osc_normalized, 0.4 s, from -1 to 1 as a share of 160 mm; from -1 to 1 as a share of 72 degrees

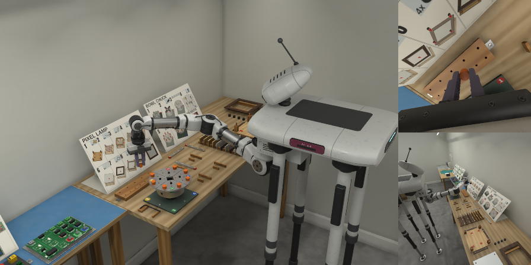R 828 199 965, -1 -1 -100, -50 -87 1, 19. Base. Camera -488 1559 2063, 51 -73 -45, -82 -57 -2

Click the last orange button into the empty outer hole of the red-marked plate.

[-0.275, 0.010, 0.369, 0.006, 0.002, -0.007, 1.00, 0.000, 0.000, 0.000]
